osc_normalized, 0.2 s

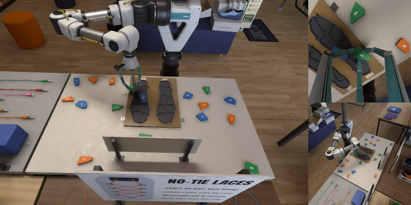R 337 -249 47, 10 1 -99, -96 -27 -10, 34, tips 0 -23 199, 19 11 200, -21 12 199. Base. Camera 992 -160 733, -63 3 -78, 1 100 3

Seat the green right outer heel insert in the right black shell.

[0.008, 0.098, -0.009, 0.020, -0.001, -0.182, 0.79, 0.000, 0.000, 0.000, 0.000, 0.000, 0.000, 0.000, 0.000, 0.000, 0.000, 0.000, 0.000]
